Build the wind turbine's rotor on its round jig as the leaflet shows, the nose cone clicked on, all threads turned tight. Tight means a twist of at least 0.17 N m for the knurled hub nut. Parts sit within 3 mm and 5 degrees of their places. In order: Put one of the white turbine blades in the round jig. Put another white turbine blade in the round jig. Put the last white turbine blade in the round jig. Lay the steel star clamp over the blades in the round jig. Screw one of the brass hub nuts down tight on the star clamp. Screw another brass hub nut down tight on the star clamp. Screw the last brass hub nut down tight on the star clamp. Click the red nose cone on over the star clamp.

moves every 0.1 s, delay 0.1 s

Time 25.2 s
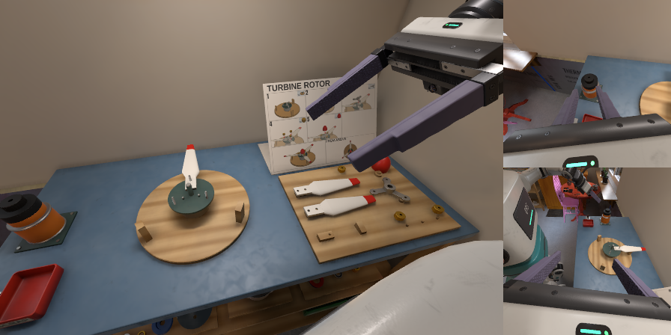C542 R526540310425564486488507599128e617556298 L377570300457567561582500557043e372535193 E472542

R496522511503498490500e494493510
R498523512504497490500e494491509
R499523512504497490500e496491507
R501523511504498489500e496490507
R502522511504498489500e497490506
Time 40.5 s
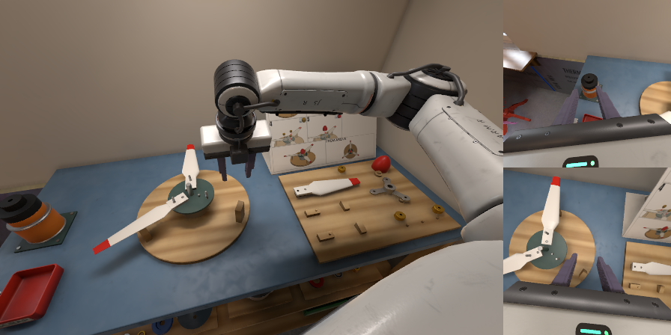C542 R492592345492594532597500524049e570535330 L377570300457567561582500557043e372535193 E472542

R522502506505482502500
R521502506504483502500
R521502506505483502500
R521502506505483503503
R522502506504483503500
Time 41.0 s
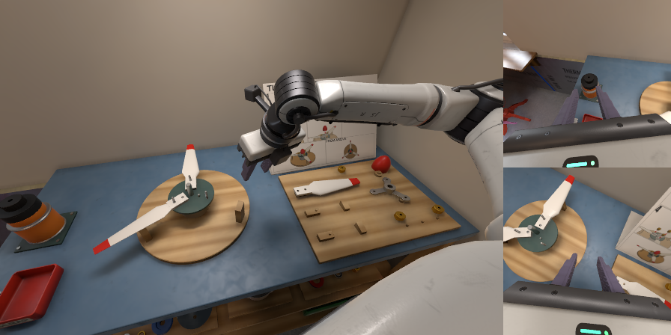C542 R504593348477590536584500555049e592538322 L377570300457567561582500557043e372535193 E472542

R522502505504483503500
R521502505504482504500
R521503505504482504500
R520503504503482504500
R520505503503482505500
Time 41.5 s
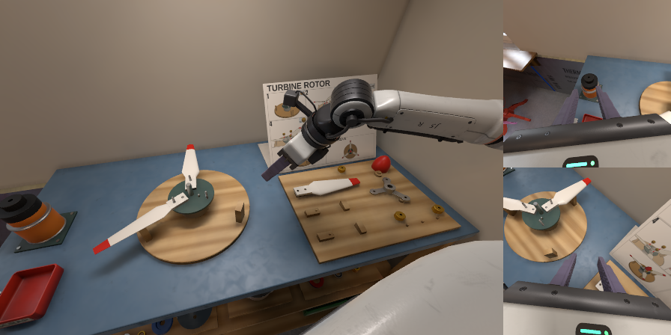C542 R516594351459585532561500579052e613540306 L377570300457567561582500557043e372535193 E472542

R520506504503482505500
R520507504502483505500
R519508503502482505500
R518508502502482505500
R519509502502482505500
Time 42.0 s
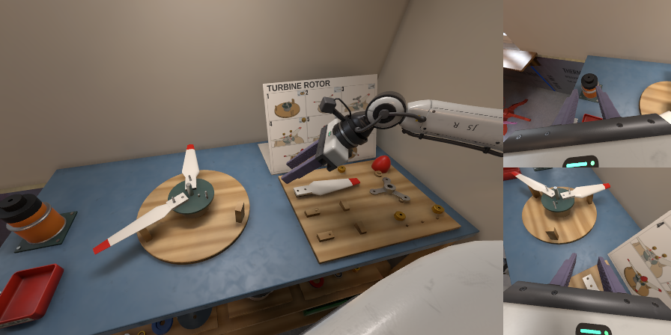C542 R527598353442579519531501595052e623539293 L377570300457567561582500557043e372535193 E472542

R519510502502482505500
R518511501501482505500
R517512501500482505500
R517513501500482506500
R516513500500483505500
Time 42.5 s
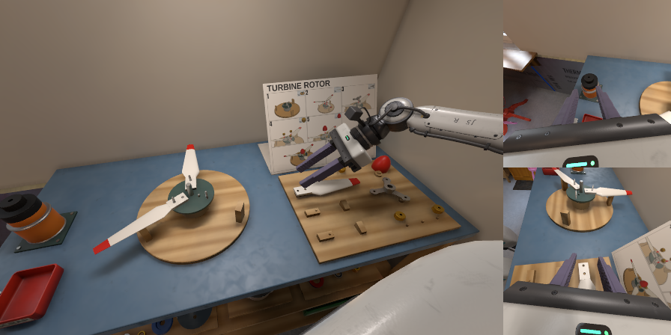C542 R537604354431572498498501600052e624539292 L377570300457567561582500557043e372535193 E472542

R515511500500485504500
R511509500500489503500
R506506500500494502500
R502503500500497501500
hold
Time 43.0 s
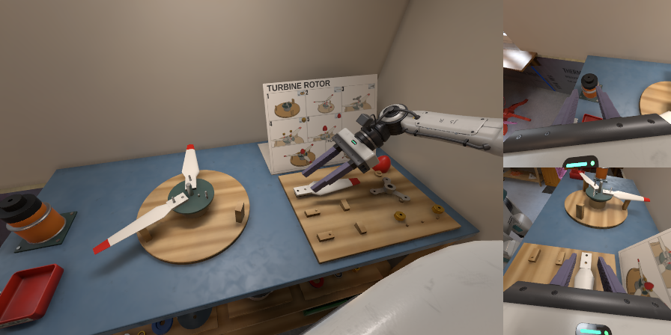C542 R543609354428567483478500598052e619542298 L377570300457567561582500557043e372535193 E472542

R501500500
hold
hold
hold
R498503500
R496507499
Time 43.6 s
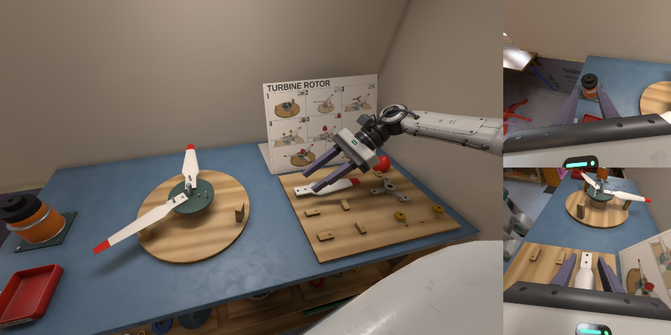C542 R543609354428567483477500597052e619542298 L377570300457567561582500557043e372535193 E472542

R494512498
R493513498
R493511499
R495509499
hold
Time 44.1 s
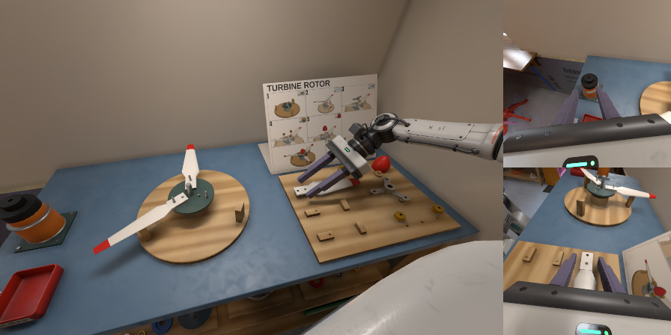C542 R540615353428567483477500597052e618543300 L377570300457567561582500557043e372535193 E472542

R500501500
hold
R500500500500500500460
R500500500500500500460
R500500500500500500460
R500500500500500500460
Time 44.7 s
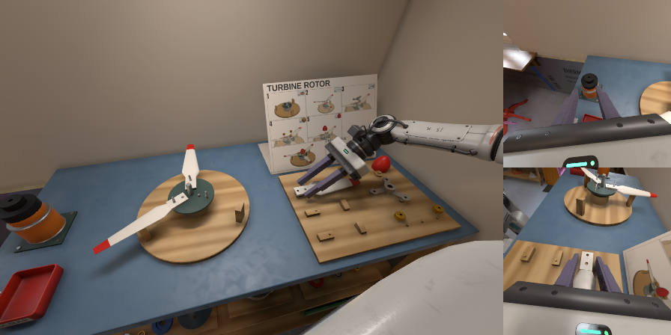C542 R539615353428567483477500597031e618543300 L377570300457567561582500557043e372535193 E472542

R500500500500500500490
R500500500500500500490
R500500500500500500490
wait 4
R500494500
R500486500
R499473500
R495463499500501500500
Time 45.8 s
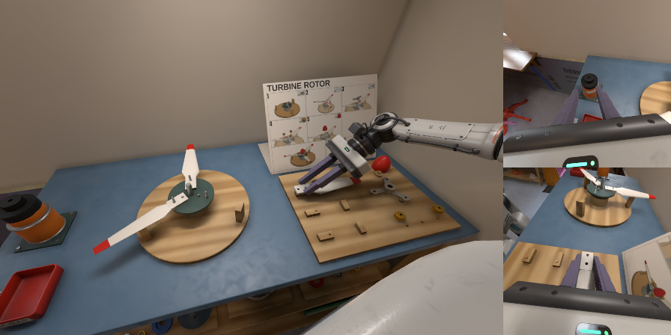C542 R539613353428567483477500597029e618543300 L377570300457567561582500557043e372535193 E472542

R484461496500503500500
R471465493500505500500
R459475491500508500500
R453485491500509500500
R451490490500510501500
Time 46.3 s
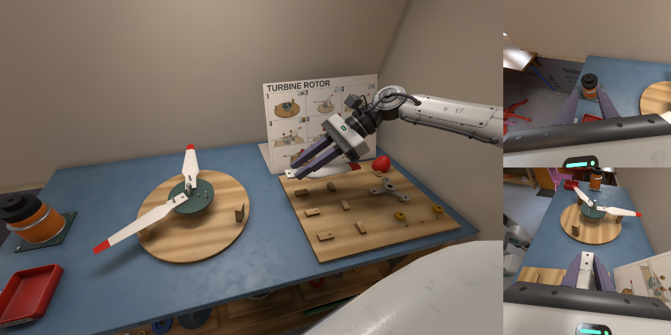C542 R528594350427568489485500599029e620540297 L377570300457567561582500557043e372535193 E472542

R451491490500510501500e492497511 Le501500500
R451491489500510500500
R451491489500510500500
R452492489500510501500
R452492490500510501500e476496525 Le501500500
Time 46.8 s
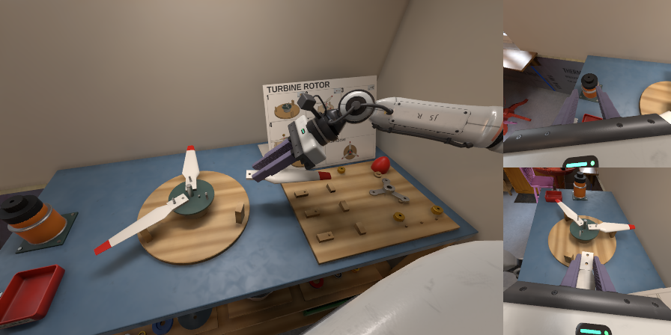C542 R500590344427568503504500600029e615541304 L377571300457567561582500557043e372536193 E472542

R451495490499510500500
R452498490500511500500
R457505490500510500500
R464510493500509501500
R479514497499507501500
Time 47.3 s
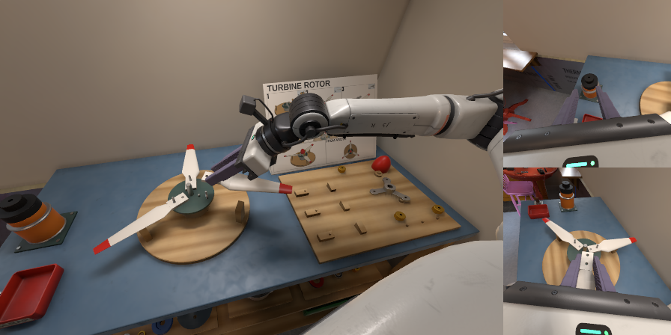C542 R474588339428568516522499598029e597538319 L377570300457567561582500557043e372535193 E472542

R493513499500505500500
R500508500500502500500
hold
hold
R501500501
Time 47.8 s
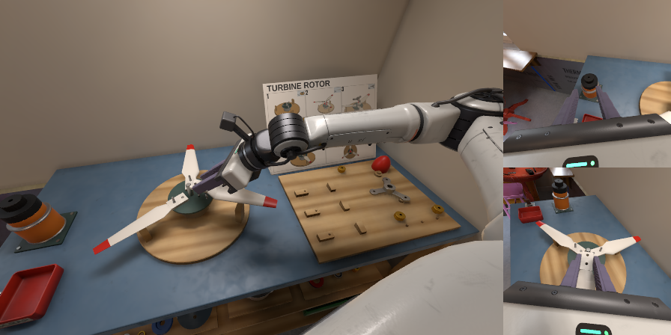C542 R468593338429567521529500596029e591541323 L377570300457567561582500557043e372535193 E472542

hold
R500503501
R500506500
R500508500
R500508500e501502500
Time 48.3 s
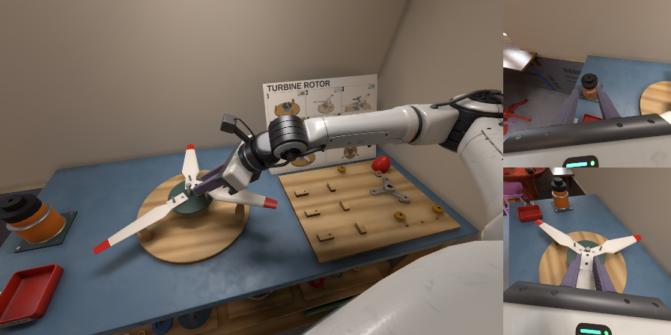C542 R469595338429567521529500596029e591542323 L377570300457567561582500557043e372535193 E472542

R500509500e500502500
R500510499e500503500
R500512499e500505500
R500513500e500506500
R500512500e499503501
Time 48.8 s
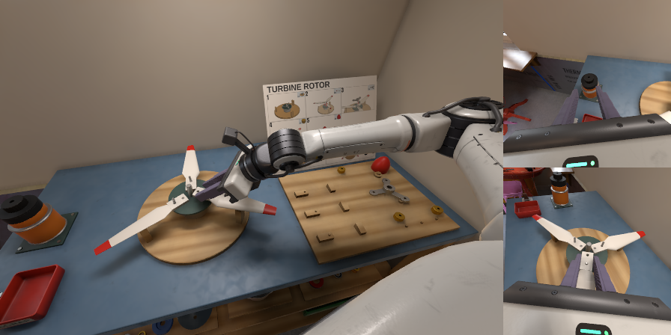C542 R469602338429567521529500596029e591545323 L377571300457567561582500557043e372535193 E472542

R500509500
R500504500
R500501500
hold
hold
R500501500500500500514
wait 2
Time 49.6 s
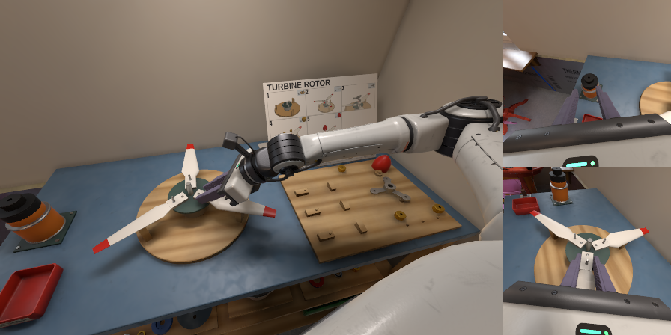C542 R469603338429567521529500596029e590545323 L377569300457567561582500557043e372535193 E472542

hold
hold
hold
R500497500
R500491500
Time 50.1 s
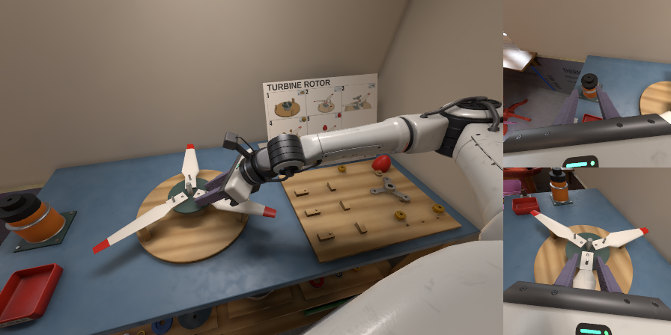C542 R469603338429567521529500596043e590545323 L377569300457567561582500557043e372535193 E472542

R501479501
R503467501500501500500
R513465501500502500500
R529471504500504500500
R543482505500505499503
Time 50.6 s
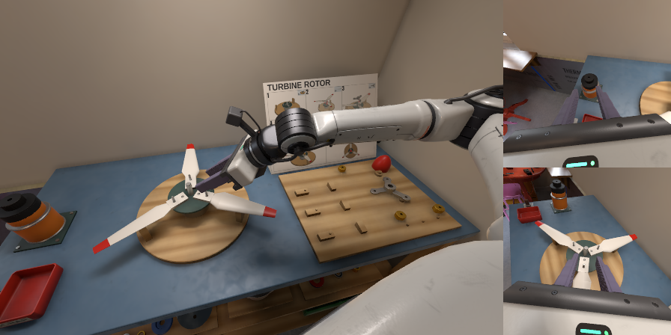C542 R473589338430567523531500595043e594540321 L377569300457567561582500557043e372535193 E472542

R550494506500505499500e541496468
R551502507499506499500e541498464
R551504507499506499500
R551505506500506499500
R552503507500506499500
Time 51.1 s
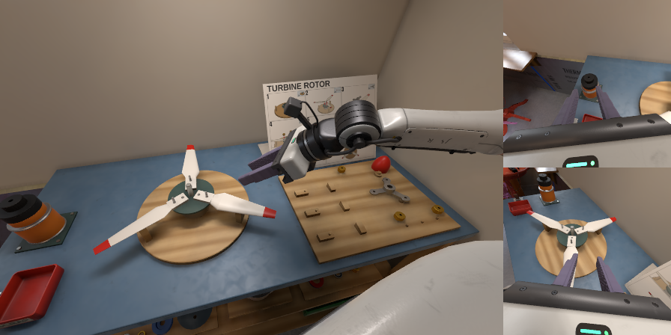C542 R501588342433568530541500591046e616539303 L377570300457567561582500557043e372535193 E472542

R552503507499506499503
R552504506499506499500
R552504507500506499500e518503453
R552503507500507499500e513504455
R552503507499507499500e511504457
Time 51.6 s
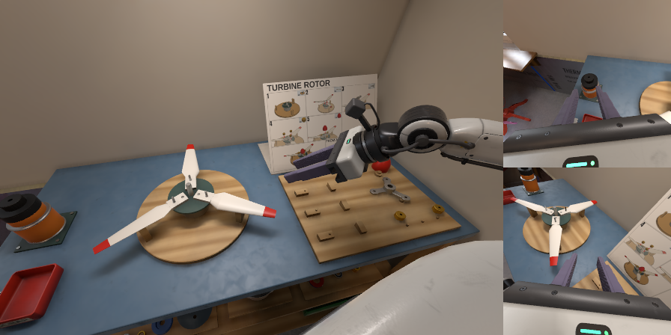C542 R529589345438569538552500585049e630539277 L377569300457567561582500557043e372535193 E472542

R552504507499506499500e507502462
R552504507499506499504e504503466
R552504506499506499500e502505469
R552503506500506499500e501506470
R552503506500506499500e499505477
